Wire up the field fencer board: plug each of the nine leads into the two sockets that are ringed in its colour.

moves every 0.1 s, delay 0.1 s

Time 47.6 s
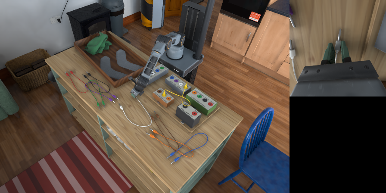C548 R484788518466590526561500579020e539709572

R500497500515500520500
R500497500515500519500
R500498500514500518500
R499499501512500515500
R500499501508500510500
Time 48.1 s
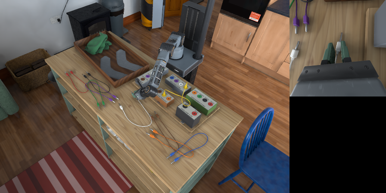C548 R484786518438562548561500579020e544720565

R500499500505500506500
R500500500502500503500
R500500500501500502500
hold
hold
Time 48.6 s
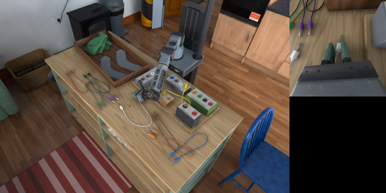C548 R483786518431550553561500579020e546726563

hold
R498501502500508500500
R498501503500515500500
R499504502500511499500
R500505501
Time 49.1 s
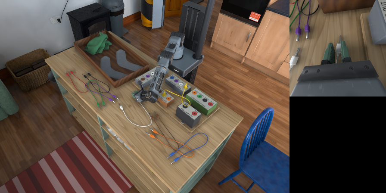C548 R483786518438550561571500571020e544734563

R500504501
hold
R499502500500500500480
hold
hold
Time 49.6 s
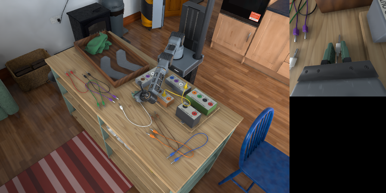C548 R483787518440550562572500570020e544738563

hold
R499502500
hold
hold
hold
R499479500499500501500
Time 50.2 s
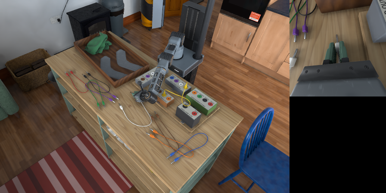C548 R483787519440550562572500570013e544738563

R499456499496500501500
R501444498490503500500
R503446497484506499500
R505451494479508497500
R508457491476509496500
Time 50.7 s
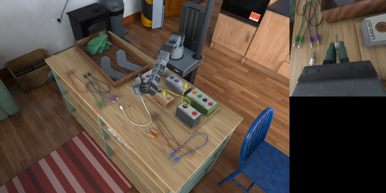C548 R484767517442558557575510566013e544719565

R509462488475510496500
R509466487475511495500
R509468487475511494500
R509470487475511493500
R510470486475511492500
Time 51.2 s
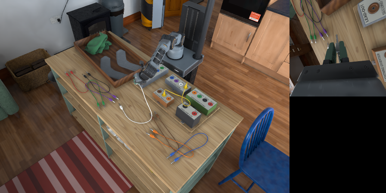C548 R488746511457584534587528541013e545704572

R510470486476511492500
R510469486476511491500
R510468486476511490500
R510466485476511490500
R510465485477510489500
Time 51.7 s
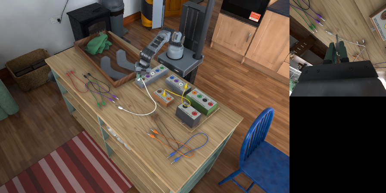C548 R494730504475597499596525509013e544694579

R512463484477509488500
R515462485477508488500
R524467491479505487500
R534475499482502485500
R541496512489498487500
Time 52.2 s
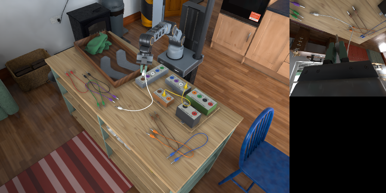C548 R502711496493592462599502487013e546684587

R544515521494495490500
R544525526495494493500
R543527527495493496500
R542528527495492499500
R541528526494492502500
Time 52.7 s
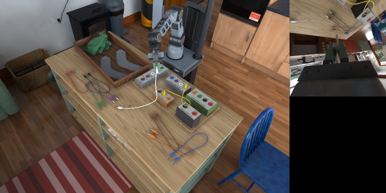C548 R525716506512584448599484496013e558668607

R541528527494492504500
R541528527494492506500
R540527526495491507500
R540527526496490508500
R541528527497489508500
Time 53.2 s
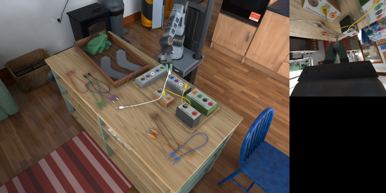C548 R547731520513579440599493512013e569662625

R541529527498488507500
R538531525501488506500
R534535523505490504500
R525539517508493502500
R515538511510495500500
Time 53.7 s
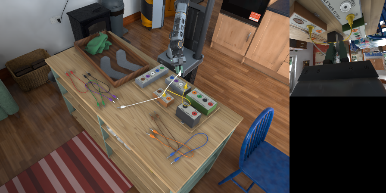C548 R568748534515580442595505532013e572662633

R507529506509497499500
R503517503505499499500
R502507502502500499500
R501503501
hold
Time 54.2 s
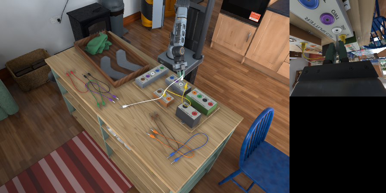C548 R573761537518586453593500537013e571662625

hold
hold
hold
hold
hold
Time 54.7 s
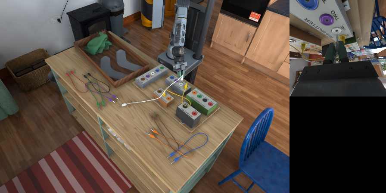C548 R573761537518586453593500537013e571662625

R501503500500500499500
R501507500
R500508500500500499500
R500507500
R500509500
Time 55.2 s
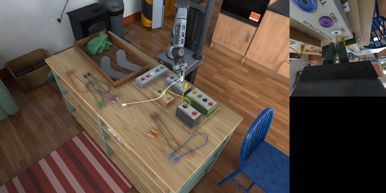C548 R573763537520586453593499537013e571663623

R500511500
R500507500
R500502500
hold
hold
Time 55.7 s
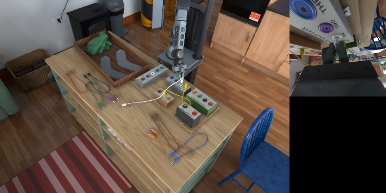C548 R573767537520586453593499537013e571663620

R500512500
R500522500
R501524500
R501522501
R501517501
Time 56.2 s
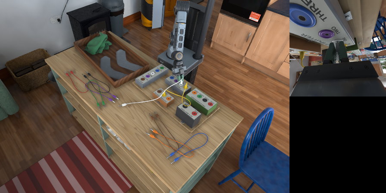C548 R573772537520585452593499537013e570664615

R501513501
R501508501
R501503501
R501502501
hold
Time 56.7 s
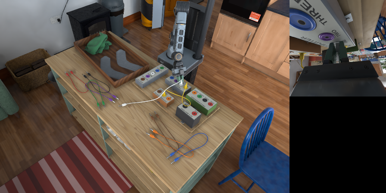C548 R573772537520585452593499537013e570664615

hold
R501500501
R501498501
hold
R501499501500499499517
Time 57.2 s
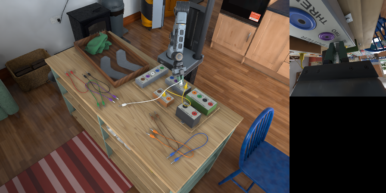C548 R573772537519586453593499537013e570664615

hold
hold
R501499501500500500500
hold
hold
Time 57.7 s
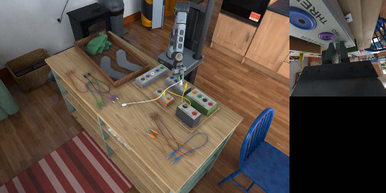C548 R573772537520586453593499537020e570664615

hold
hold
hold
hold
R495480505501499501504
R488462509501498503500
